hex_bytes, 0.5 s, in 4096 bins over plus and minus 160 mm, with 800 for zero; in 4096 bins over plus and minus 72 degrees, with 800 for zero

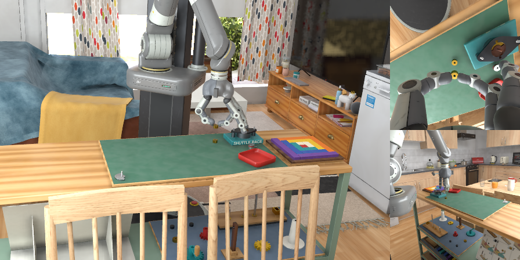R 113 572 1612, 2 100 -1, 98 -2 -19, 10, tips 0 -18 158, 30 105 171, 0 15 161, -30 105 171. Base. Camera 1494, 2 35 94, 100 -6 0

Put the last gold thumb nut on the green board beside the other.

71E695A657FB7EDACCFFF800800800800800800800800800800800800800800800
